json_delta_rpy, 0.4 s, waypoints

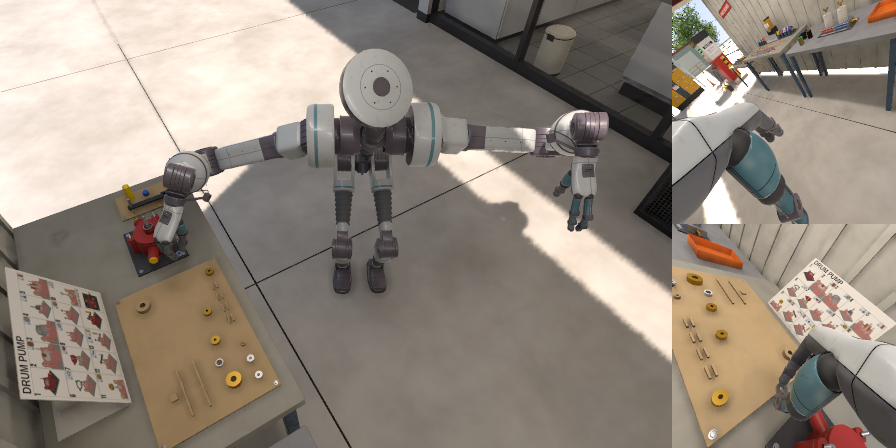R 526 -664 106, 4 -2 -100, 88 -47 4, 6, tips 21 38 153, 24 75 155, 9 55 80. L 508 568 259, 0 0 -100, -100 0 0, 119, tips 21 14 152, 30 -130 154, 6 -130 154. Base. Camera 1401 -158 1230, -66 1 -75, 2 100 0

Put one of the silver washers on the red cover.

{"right": {"position": {"x": -69.5, "y": -59.0, "z": 11.1}, "rotation": {"roll": -0.3, "pitch": 0.6, "yaw": -0.1}, "grip": 0.00, "thumb": {"thumb_x": 0.9, "thumb_y": 6.7, "thumb_z": -1.1}, "index": {"index_x": 0.6, "index_y": -5.3, "index_z": -0.9}, "middle": {"middle_x": 0.0, "middle_y": 0.0, "middle_z": -0.1}}, "left": {"position": {"x": 0.1, "y": 0.0, "z": 0.0}, "rotation": {"roll": 0.1, "pitch": 0.0, "yaw": 0.0}}}
